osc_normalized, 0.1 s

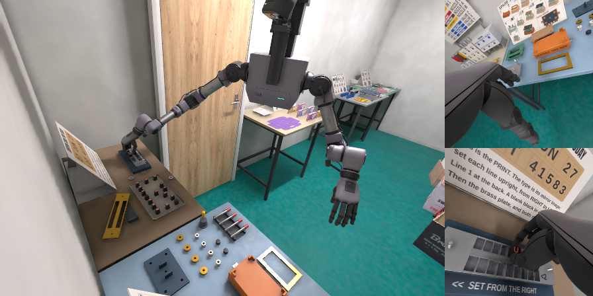R 392 -727 61, 1 0 -100, 71 -70 1, 5, tips 15 32 124, 22 60 126, 5 45 62, -12 42 56, -28 40 51. L 487 386 198, 0 0 -100, -100 0 0, 96, tips 15 12 123, 26 -105 124, 5 -106 125, -16 -106 122, -40 -102 103. Base. Camera 1214 162 795, -81 -29 -51, -38 92 8

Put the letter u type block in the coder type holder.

[0.000, 0.000, 0.000, 0.000, 0.000, 0.000, 0.89, 0.004, -0.007, 0.001, 0.000, 0.000, 0.000, 0.000, 0.000, 0.000, 0.000, 0.000, 0.000, 0.000, 0.000, 0.000, 0.000, 0.000, 0.000, 0.000, 0.000, 0.000, -1.00, 0.000, 0.000, 0.000, 0.000, 0.000, 0.000, 0.000, 0.000, 0.000, 0.000, 0.000, 0.000, 0.000, 0.000, 0.000, 0.000, 0.000, 0.000]
